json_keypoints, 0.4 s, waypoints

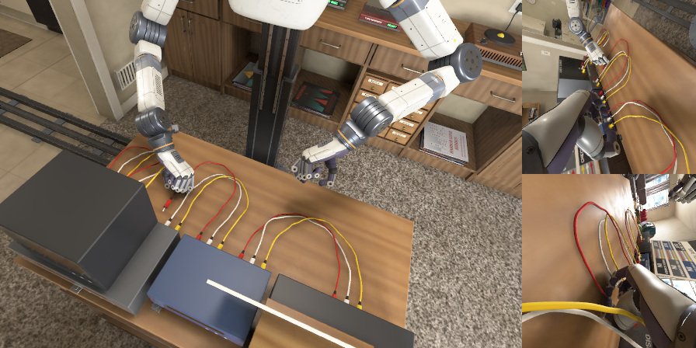R 497 -130 802, 55 -2 -83, 4 100 0, 0, tips 18 36 107, 22 49 108, 7 45 63, -10 42 56, -22 42 51. L 436 243 963, 52 14 -84, -11 99 10, 18, tips 16 -24 107, 17 -70 108, 6 -44 75, -10 -40 66, -22 -39 59. Camera 916 187 1572, -60 -10 -79, -30 95 10
{"right": {"points": [431.0, -128.1, 902.4, 497.0, -140.3, 802.4, 497.8, -120.3, 802.5], "thumb": [18.1, 36.1, 106.5], "index": [21.6, 49.3, 107.6], "middle": [6.6, 45.0, 62.9], "ring": [-10.4, 42.5, 56.2], "little": [-21.8, 41.7, 51.2]}, "left": {"points": [374.1, 225.3, 1064.0, 434.4, 261.5, 965.0, 438.5, 223.8, 961.0], "thumb": [16.5, -23.6, 106.7], "index": [17.1, -69.9, 107.9], "middle": [6.1, -43.6, 74.5], "ring": [-9.8, -40.5, 65.9], "little": [-21.7, -38.7, 59.5]}}

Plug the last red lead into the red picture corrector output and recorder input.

{"right": {"points": [427.9, -127.8, 901.7, 493.7, -139.9, 801.6, 494.5, -119.9, 801.7], "thumb": [18.1, 41.5, 103.9], "index": [20.8, 44.3, 104.3], "middle": [6.6, 44.5, 63.2], "ring": [-10.6, 42.9, 55.9], "little": [-21.1, 40.9, 51.8]}, "left": {"points": [374.2, 225.3, 1063.9, 434.5, 261.5, 964.9, 438.6, 223.8, 960.9], "thumb": [16.4, -23.4, 106.7], "index": [17.2, -70.0, 107.9], "middle": [5.8, -43.7, 73.8], "ring": [-9.8, -40.5, 66.1], "little": [-21.5, -38.7, 59.5]}}
